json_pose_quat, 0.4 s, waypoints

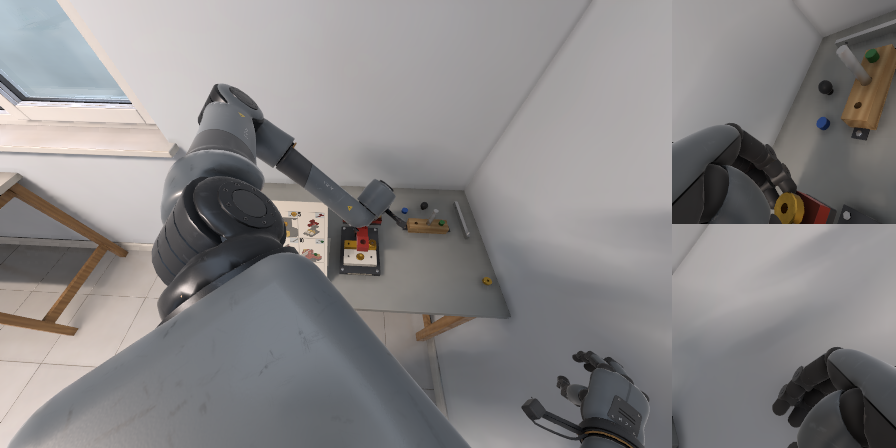R 468 -236 1005, 48 0 -88, 88 0 48, 36, tips 17 20 123, 26 73 125, 6 73 124, -13 40 66. L 507 326 929, -6 18 -98, -96 -28 0, 24, tips 17 -27 123, 25 -68 125, 6 -67 124, -13 -40 61. Base. Head 50 55. Camera 96 55 1536, 37 44 -82, 77 -64 0
{"right": {"position": [0.468, -0.236, 1.005], "rotation": [0.177, 0.684, 0.686, 0.175], "gripper": 0.036, "thumb": [0.017, 0.020, 0.123], "index": [0.026, 0.073, 0.125], "middle": [0.006, 0.073, 0.124], "ring": [-0.013, 0.040, 0.066]}, "left": {"position": [0.507, 0.326, 0.929], "rotation": [0.057, -0.797, 0.596, 0.077], "gripper": 0.024, "thumb": [0.017, -0.027, 0.123], "index": [0.025, -0.068, 0.125], "middle": [0.006, -0.067, 0.124], "ring": [-0.013, -0.040, 0.061]}, "base": [0.000, 0.000, 0.000], "head": [0.877, 0.959]}

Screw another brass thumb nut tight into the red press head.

{"right": {"position": [0.469, -0.237, 1.005], "rotation": [0.178, 0.683, 0.686, 0.176], "gripper": 0.037}, "left": {"position": [0.509, 0.325, 0.929], "rotation": [0.023, -0.964, 0.249, 0.093], "gripper": 0.029, "thumb": [0.017, -0.023, 0.124], "index": [0.025, -0.070, 0.124], "middle": [0.006, -0.069, 0.124]}}
